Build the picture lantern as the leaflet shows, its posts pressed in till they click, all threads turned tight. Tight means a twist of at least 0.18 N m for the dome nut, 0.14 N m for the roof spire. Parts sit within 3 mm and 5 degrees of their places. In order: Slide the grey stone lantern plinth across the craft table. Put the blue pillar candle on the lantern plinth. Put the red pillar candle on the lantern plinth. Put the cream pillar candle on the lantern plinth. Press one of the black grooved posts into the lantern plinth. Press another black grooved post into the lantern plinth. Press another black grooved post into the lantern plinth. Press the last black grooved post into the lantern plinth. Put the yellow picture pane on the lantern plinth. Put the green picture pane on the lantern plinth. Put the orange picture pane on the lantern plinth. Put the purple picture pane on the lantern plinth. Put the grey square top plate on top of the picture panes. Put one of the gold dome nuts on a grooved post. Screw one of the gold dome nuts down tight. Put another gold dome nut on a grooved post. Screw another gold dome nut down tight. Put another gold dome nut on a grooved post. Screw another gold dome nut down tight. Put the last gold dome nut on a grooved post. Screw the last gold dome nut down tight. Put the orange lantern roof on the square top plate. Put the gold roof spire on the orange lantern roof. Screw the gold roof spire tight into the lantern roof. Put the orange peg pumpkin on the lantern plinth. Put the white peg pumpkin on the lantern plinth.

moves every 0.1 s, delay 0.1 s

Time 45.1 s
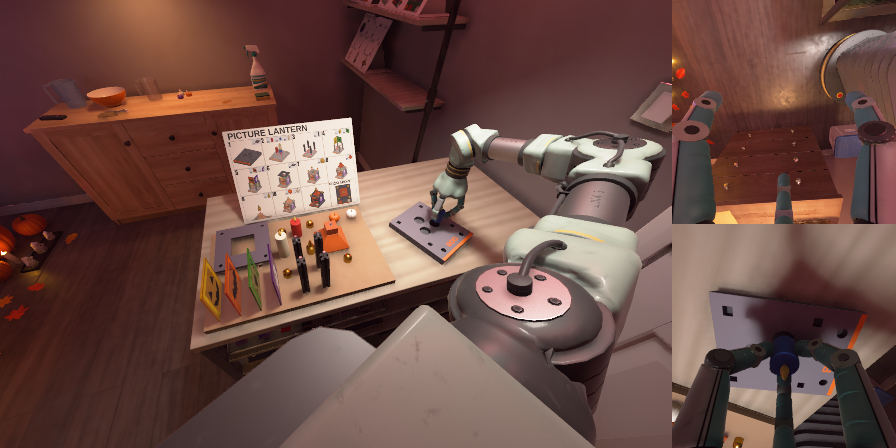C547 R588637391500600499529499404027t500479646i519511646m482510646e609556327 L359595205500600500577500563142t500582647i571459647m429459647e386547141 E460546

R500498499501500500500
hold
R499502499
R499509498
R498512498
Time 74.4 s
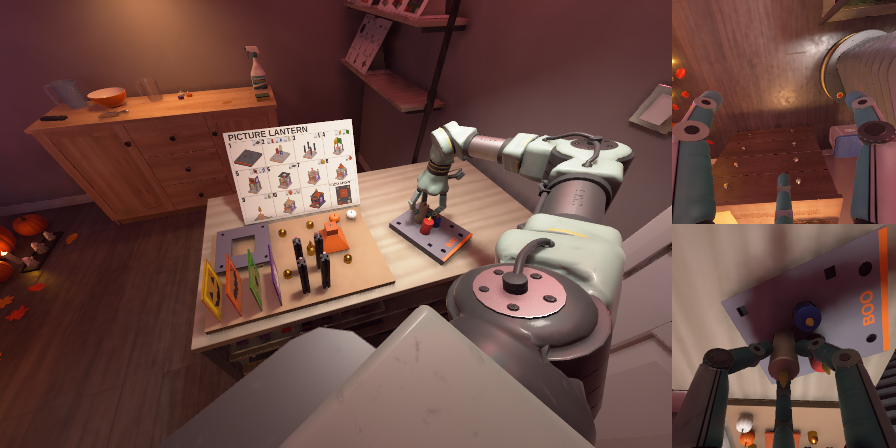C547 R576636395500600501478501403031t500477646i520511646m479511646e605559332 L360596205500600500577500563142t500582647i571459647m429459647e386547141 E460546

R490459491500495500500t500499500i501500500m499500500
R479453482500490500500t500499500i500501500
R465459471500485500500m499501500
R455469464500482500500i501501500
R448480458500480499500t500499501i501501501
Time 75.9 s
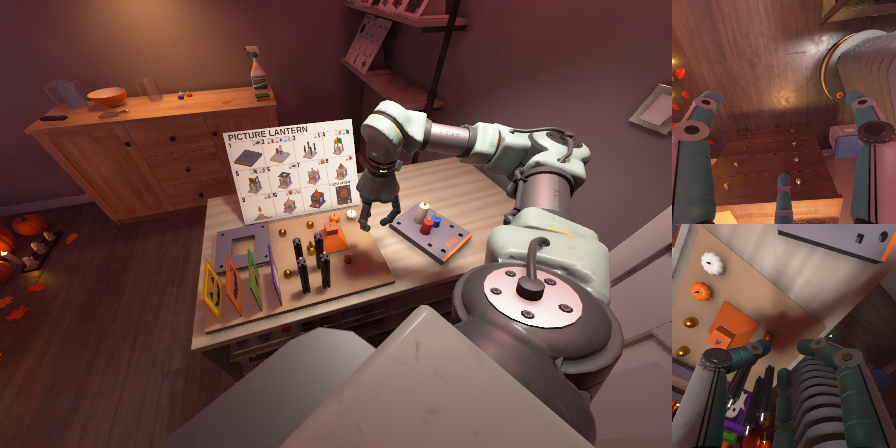C547 R525611357500600501541501409036t500474647i522513647m477513647e595560341 L360596205500600500577500563142t500582647i571459647m429459647e386547141 E460546

R445486456499479500500
R445487456499479500500
R447489457499480500500
R456497464499483500500
R468506473499487501500
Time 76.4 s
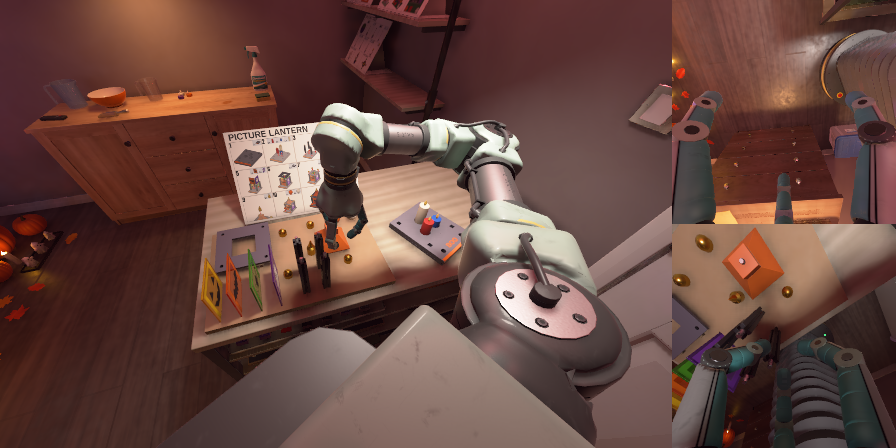C547 R504606340500600500565500424036t500474647i522513647m477513647e574561352 L360596205500600500577500563142t500582647i571459647m429459647e387547141 E460546

R482508484
R493506492
R499502497
hold
hold
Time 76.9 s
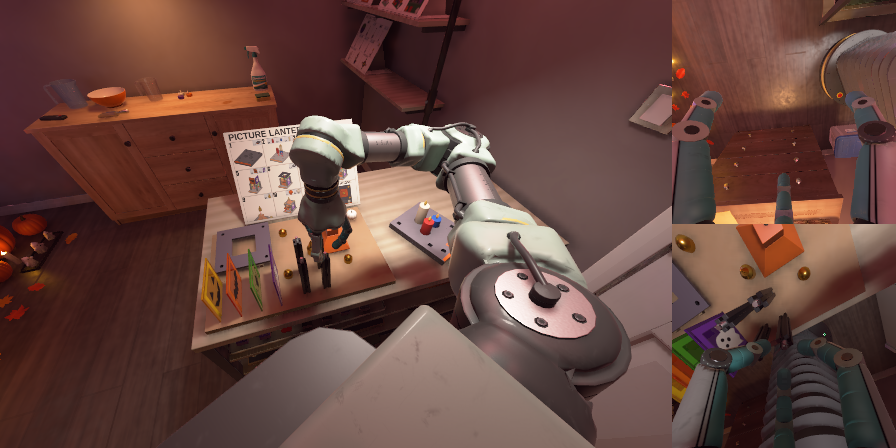C547 R497608335500600500571500430036t500474647i522513647m477513647e563563356 L360596205500600500578500563142t500582647i571459647m429459647e387547141 E460546

hold
hold
hold
R502499501
hold
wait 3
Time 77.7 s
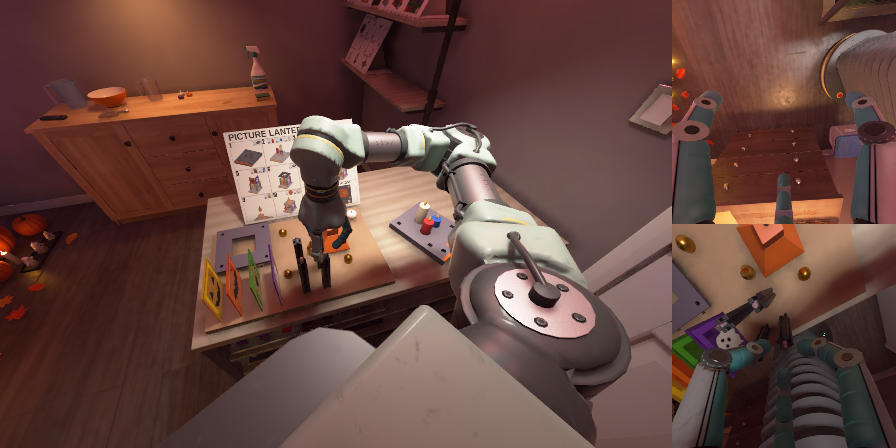C547 R497608335499600499571500430036t500474647i522513647m477513647e563563355 L360596205500600500577500563142t500582647i571459647m429459647e387547141 E460546

R501514500
R501530500
R502547499
R502555499
R502557499
R502554499501500500500t500505500i496498500m504497500
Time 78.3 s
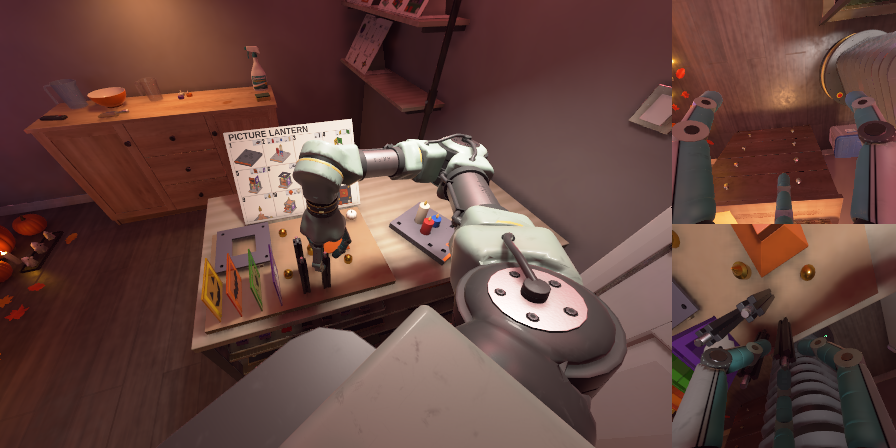C547 R497620335500600499571500430036t500474647i522513647m477513647e565570354 L360596205500600500577500563142t500582647i571459647m429459647e387547141 E460546

R502544499t500506500i495497500m505497500
R501532499t500506500
R501518500t500506500i495497500m505497500
Rt500506500i495497500m505497500
Rt500506500i495497500m505497500
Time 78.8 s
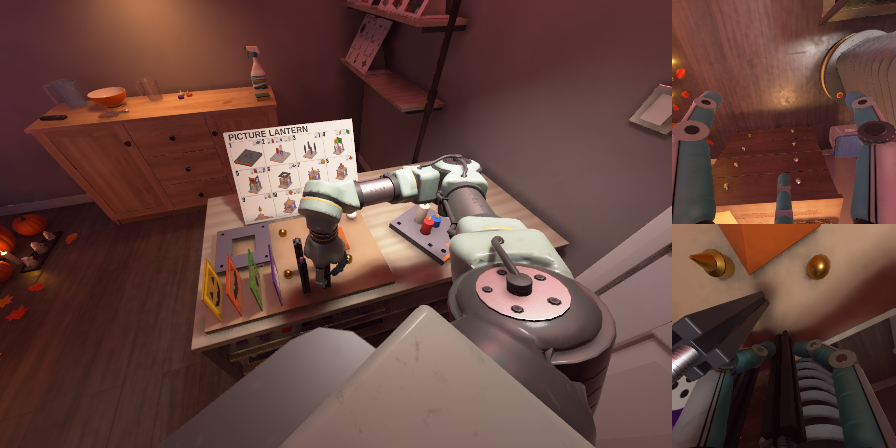C547 R497636335500600500571500430024t500481647i517510647m482510647e566578352 L360596205500600500577500563142t500582647i571459647m429459647e387547141 E460546

Rt500501499i495497499m501499499
R502502499t500505498i496497498m506496497
Rt500511494i488493493m513491492
Rt500518491i482489488m520487488
Rt500519490i480488487m522486487
R501501499t500518491
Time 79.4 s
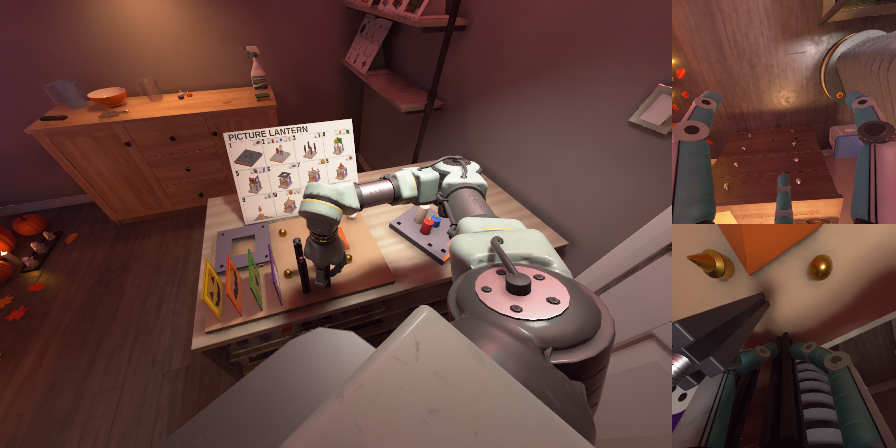C547 R497637336500600501571501429017t500484647i513508646m485510647e566579352 L360596205500600500577500563142t500582647i571459647m429459647e387547141 E460546

Ri482489488
Rm520485487
hold
R502499499
R502488499
R502474500499501500500
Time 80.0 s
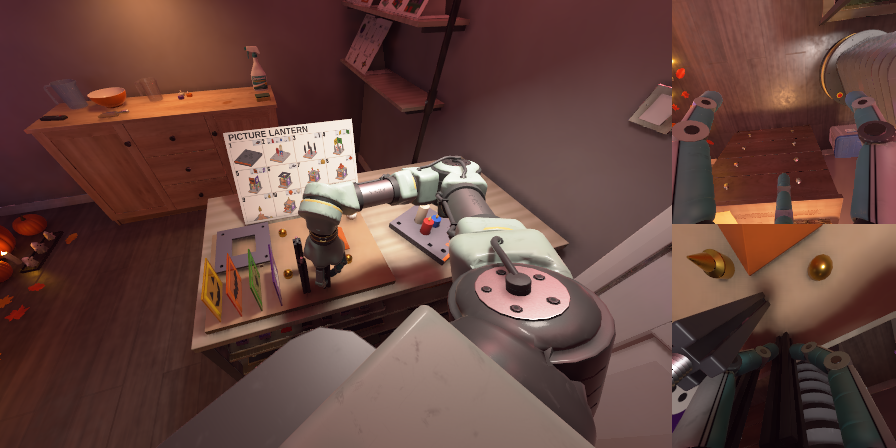C547 R497637336500600500571501429016t500484647i513508646m485510647e565579352 L360596205500600500577500563142t500582647i571459647m429459647e387547141 E460546

R505454502499505500500t500515493i484491491m516486490
R511441505500510500500t500513494i487492493m513487492
R523437510500514500500t500514493i486492492m514486491
R535442516500516500500t500516492i485491490m517486489
R547455523500517500500t500518491i483489489m519485488
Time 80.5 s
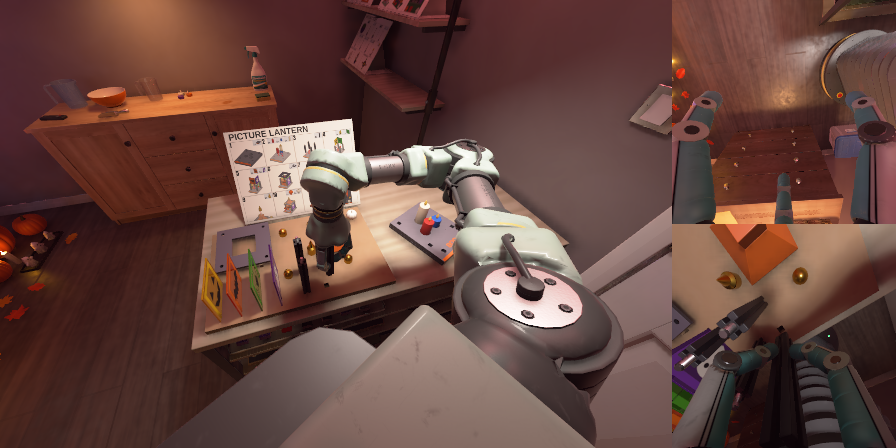C547 R501619337500600500563500423017t500484647i513508646m484510647e568570353 L360596205500600500578500563142t500582647i571459647m429459647e387547141 E460546

R556468528500517500500i482489488m520484487
R562481532500517500500
R565489533500517500500
R567494534500517500500
R567496534500517500500
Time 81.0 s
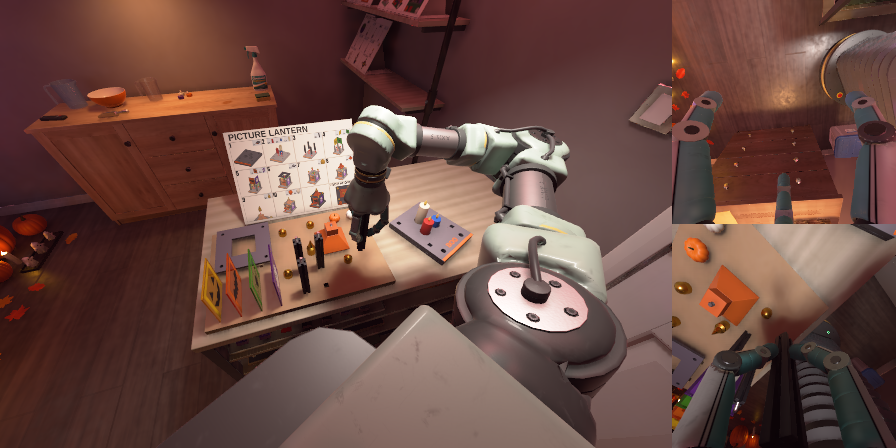C547 R522609348499600500544500410017t500484647i512507646m485510647e590560344 L360596205500600500577500563142t500582647i571459647m429459647e386547141 E460546

R567496534500518500500
R567496533500518499500
R567496534500518499500
R567496534500517499500
R567497534500517500500m519483487
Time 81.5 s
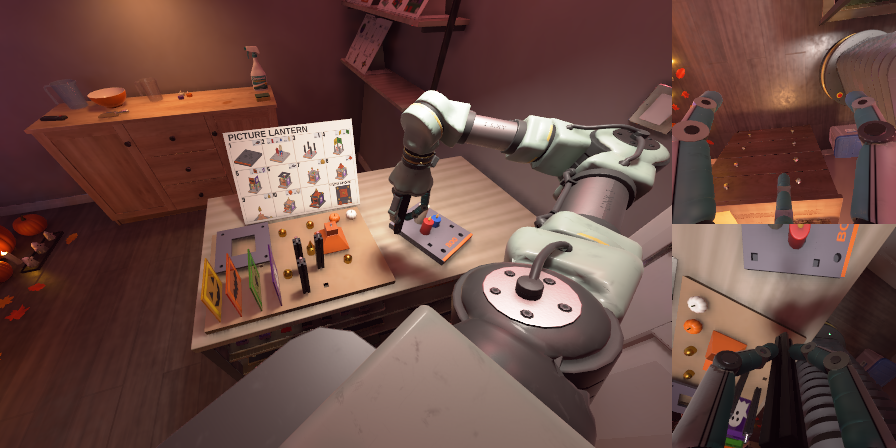C547 R548608361500600499522500402017t500484647i512507646m485510647e608554329 L360596205500600500577500563142t500582647i571459647m429459647e386547141 E460546

R566497533501517500500
R566497533501517500500
R566496533501517499500
R567497534501517499500
R566500533501517499500e504500495
